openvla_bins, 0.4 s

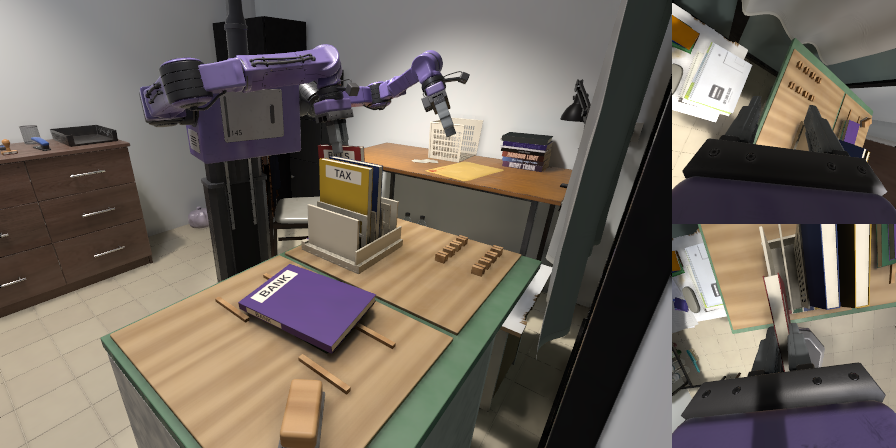R 13 -200 940, 19 96 23, -65 30 -70, 16. L 328 -279 1030, 26 95 -20, -40 -8 -91, 60. Base. Camera 433, 0 -92 -40

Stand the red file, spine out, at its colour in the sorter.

170 144 95 138 123 139 0 128 128 128 128 128 128 163 128 128 128
